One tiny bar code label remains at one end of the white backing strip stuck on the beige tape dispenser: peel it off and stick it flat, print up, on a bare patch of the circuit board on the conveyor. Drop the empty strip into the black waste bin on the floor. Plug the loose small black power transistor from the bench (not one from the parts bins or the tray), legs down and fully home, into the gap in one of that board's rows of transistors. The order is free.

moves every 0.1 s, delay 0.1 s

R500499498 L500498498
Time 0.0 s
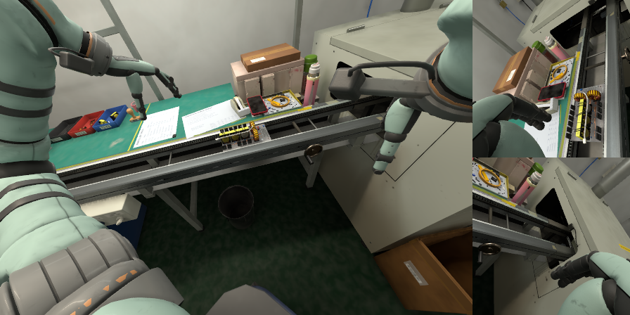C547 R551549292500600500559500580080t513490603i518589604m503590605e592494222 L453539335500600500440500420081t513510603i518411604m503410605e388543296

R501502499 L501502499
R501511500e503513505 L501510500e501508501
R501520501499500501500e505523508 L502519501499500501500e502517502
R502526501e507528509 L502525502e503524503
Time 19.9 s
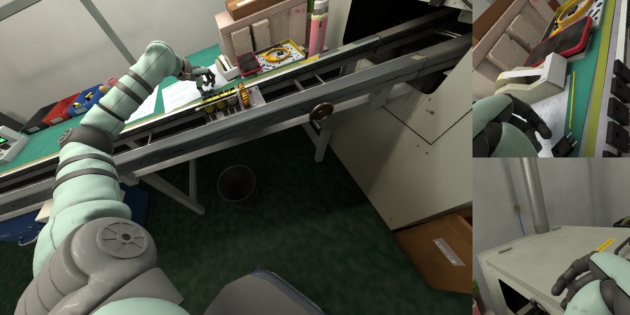C552 R595495306457555572583492556016t514519590i514560591m505537563e611507196 L458579389503600504450505413015t514480591i514441592m505464562e401547308

L500501498
hold
Lt500501500
hold
hold
hold
hold
Lt501501501
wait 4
Lt501496501i501505500
L500499498498501501500
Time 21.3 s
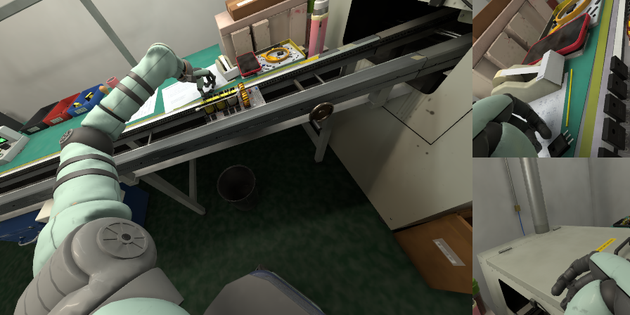C552 R595495306457555572583492556016t514519590i514560591m505537563e611507197 L458579389503600504450505413015t514480590i514441592m505464562e401547308

L501499498498501502500t501496500i501505500
L501499499t500497500i500505500
Lt500498500i500505500
Lt500498500i500505500
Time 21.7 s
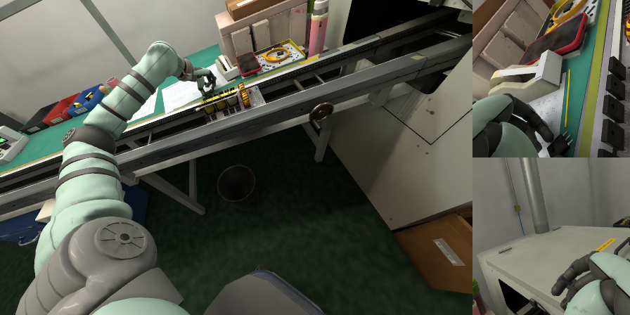C552 R595495306457555572583492556016t514519590i514560591m505537563e611507196 L459579389501600502449502414008t514476591i515447592m505464562e402547309

Lt501497500i501505500
Lt500498500i500503500
Lt500499499i500503499
Lt500497498i501505498m500500498
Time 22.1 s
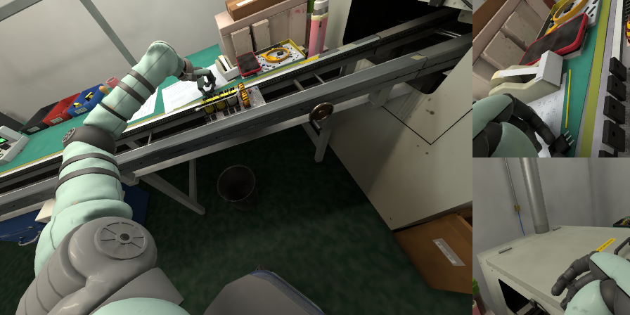C552 R595495306457554572583492556016t514519590i514560591m505537563e611507197 L459579389501600502449503414005t515474591i515449592m505464562e402547309

Lm500500497
Li501505498
Lt501496499m500500497
hold
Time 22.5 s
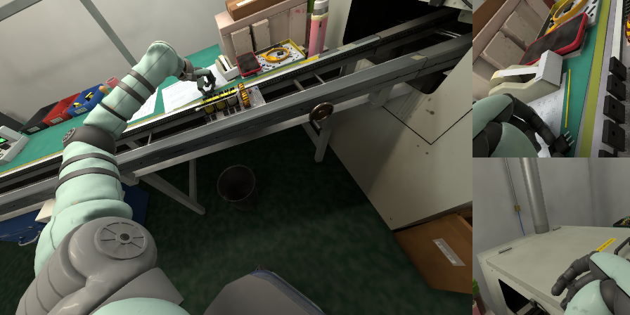C552 R595495306457555572583492556016t514519590i514560591m505537563e611507196 L459579389501600502449502414005t514474590i515450592m505464559e402547309

Lm500500497
L500496498
L499493498
L499490499m500499498
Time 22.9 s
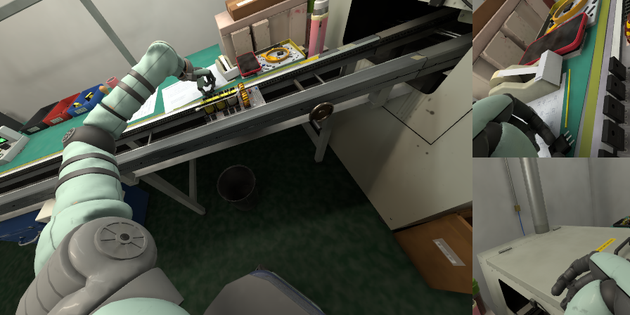C552 R595495306457555572583492556016t514519590i514560591m505537563e611507196 L459579388501600502449502414005t515475591i515450592m505464556e402547309

L500489499
L500490498
hold
hold
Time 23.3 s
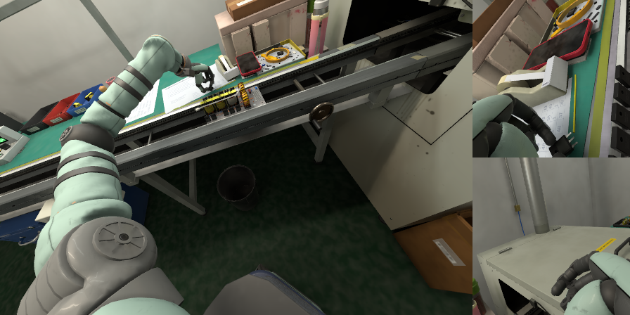C552 R595495306457555572583492556016t514519590i514560591m505537563e611507196 L458575388501600502449502414006t515475591i515451592m505463554e402545309

hold
L501498499501507500500
L502498498502515501500
L503498498503518501500
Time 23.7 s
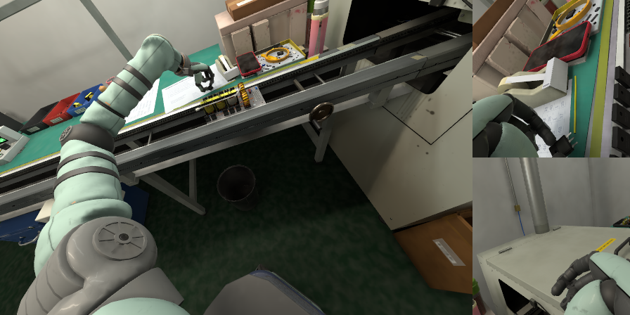C552 R595495306457555572583492556016t514519590i514560591m505537563e611507196 L459575389501600503446503416006t515475591i515451592m505463554e403546309

L503498498503518501500
L503498498503518501500
L503497498503518501500
L503498498503517501500
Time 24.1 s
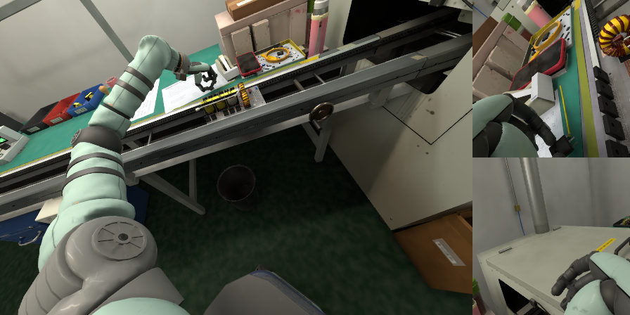C552 R595495306457555572583492556016t514519590i514560591m505537563e611507196 L460575388501600507422505437006t515475591i515451592m505463554e405551311

L503498498503517501500
L503497498503518501500
L503497499503518501500
L503498499503518502500
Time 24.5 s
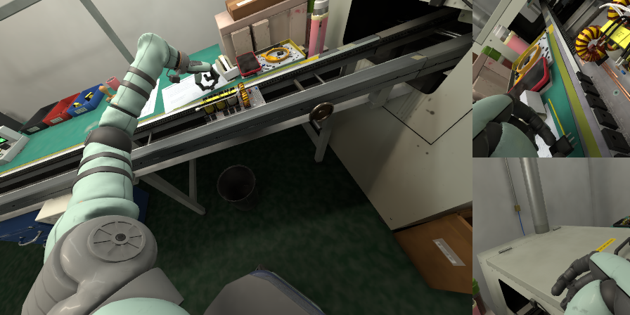C552 R595495306457555572583492556016t514519590i514560591m505537563e611507196 L462575388502599511408506461006t515475591i515451592m505463554e410554314

L503498498502517502500
L503497498502517501500
L503497498503518501500
L503498498503518501500
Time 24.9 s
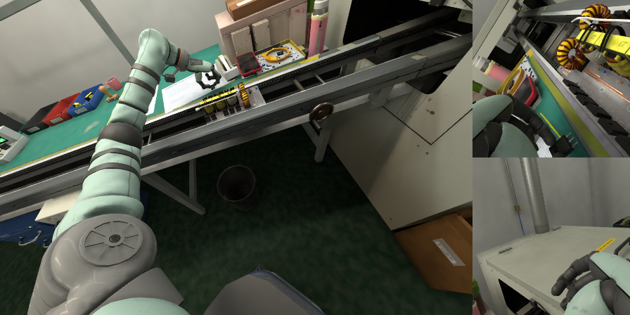C552 R595495306457555572583492556016t514519590i514560591m505537563e611507196 L463575389503599514401505484006t515475591i515451592m505463554e414554316

L503498498503517501500
L503497498503517502500
L503498498503518502500
L503497498503518501500
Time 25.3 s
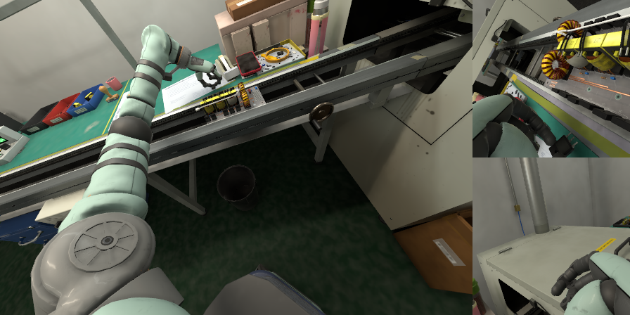C552 R595495306457555572583492556016t514519590i514560591m505537563e611507196 L464575389506598518401504515006t515475591i515451592m505463554e424553320

L503497498502516501500
L501498498502510501500
L501498497501503501500
hold
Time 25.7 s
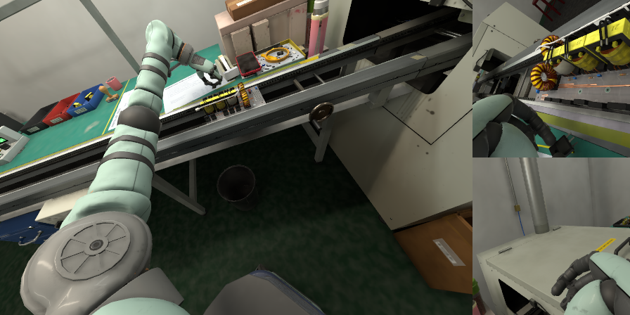C552 R595495306457555572583492556016t514519590i514560591m505537563e611507196 L465574389509598519406502534006t515475591i515451592m505463554e429551322

L499498498
hold
hold
L500501498
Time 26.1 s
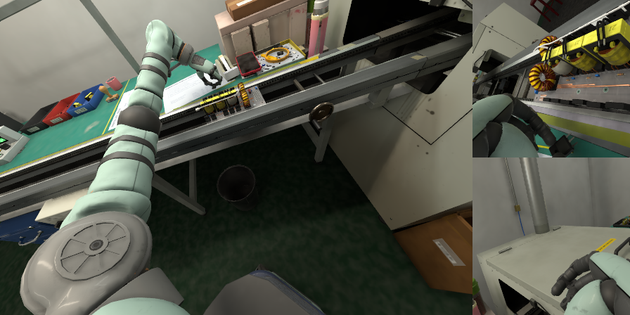C552 R595495306457555572583492556016t514519590i514560591m505537563e611507196 L465574389508598519406502534006t515475591i515451592m505463554e429550322

L499504498
L499505498
L499504497
hold
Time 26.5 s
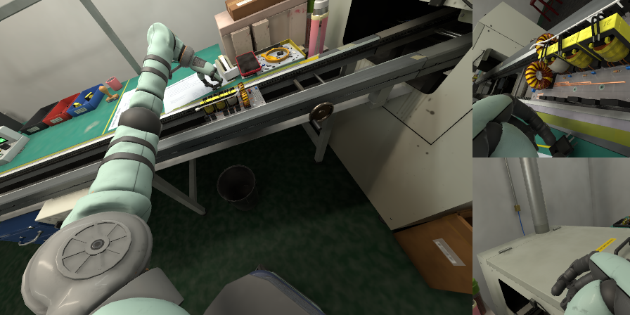C552 R595495306457555572583492556016t514519590i514560591m505537563e611507196 L465577389508598519406502534006t515475591i515451592m505463554e428552322

L500499498
hold
hold
Lt500497498i500503498
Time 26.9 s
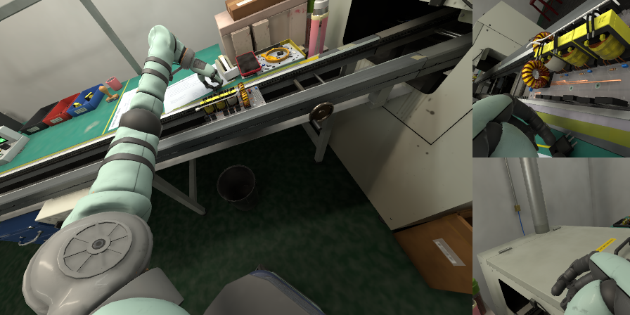C552 R595495306457555572583492556016t514519590i514560591m505537563e611507196 L465577389508598519406502534006t515475591i515451592m505463554e428552322

Lt500499500i500501500
Lt500501500i500499500
Li500498500
Lt500502500i500497500
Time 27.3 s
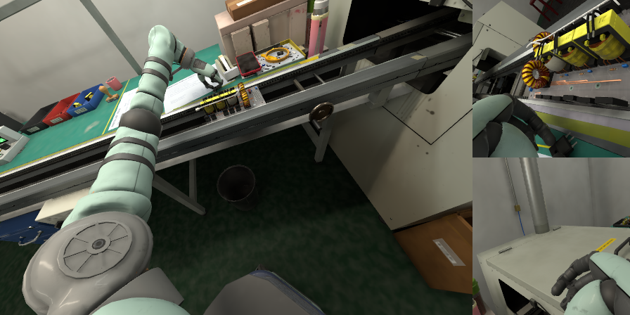C552 R595495306457555572583492556016t514519590i514560591m505537563e611507196 L465577389508598519406502534006t515475591i515451592m505463554e428552322

Lt499504500i499494500m500500502
Lt499502500m500501504
Lt500501500m500500505
Lm500500505
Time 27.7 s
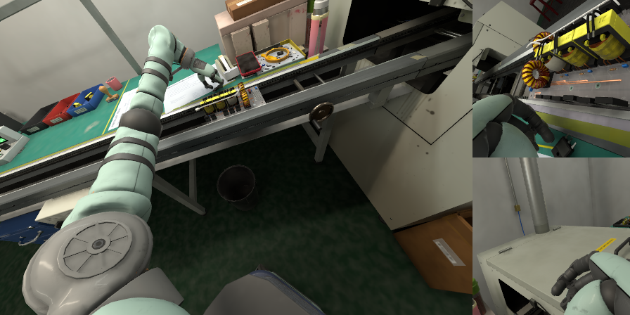C552 R595495306457555572583492556016t514519590i514560591m505537563e611507196 L465577389508598519406502534012t514478591i514445592m505463557e428552322

Lm500500504
hold
L500499498
L501501499m500500501
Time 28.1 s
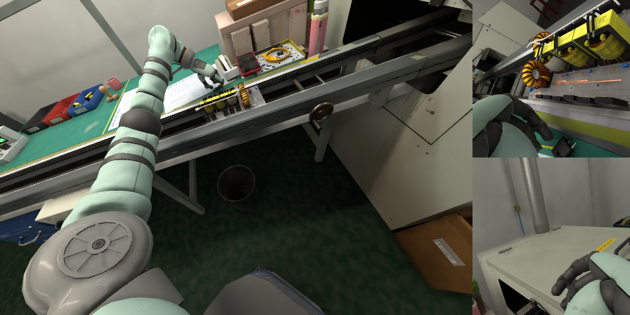C552 R595495306457555572583492556016t514519590i514560591m505537563e611507196 L465578389508598519406502534012t515478591i514444592m505463562e428552322

L501502499
L501501499
hold
hold
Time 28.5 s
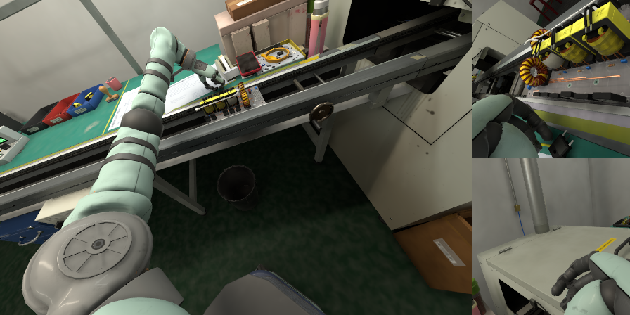C552 R595495306457555572583492556016t514519590i514560591m505537563e611507196 L465579389508598519406502534012t515478591i514444592m505463562e429553322

hold
L499499498t500495500i501505500
L498499499
L498498500i501505500
L499498499t500497500i500505500
Lt500501499i500502499
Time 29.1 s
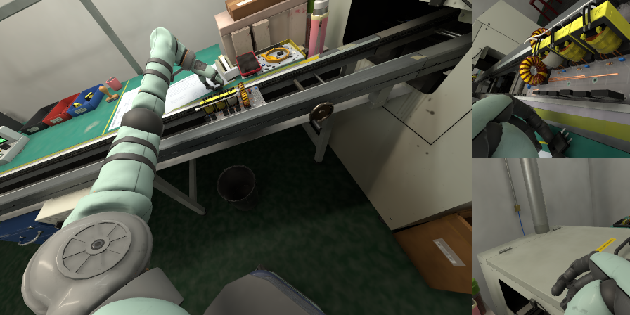C552 R595495306457555572583492556016t514519590i514560591m505537563e611507196 L464579390509598519406502534006t515474591i515448592m505463562e429552322

L500499498t500498498i500504498m500500498
L500500498t500497498i501505498m500500497
L500500498
Li501504498m500500497
